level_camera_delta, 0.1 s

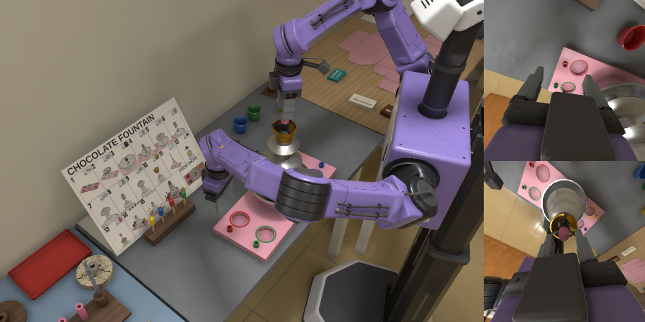R 114 740 937, 0 100 -1, -16 1 99, 42. L -63 966 808, 0 100 -1, 42 1 91, 78. Base. Camera 1116, 0 71 71, 100 0 0

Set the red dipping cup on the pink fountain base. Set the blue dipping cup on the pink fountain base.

R491458527500500500536 L497521567501517500500 B500500500
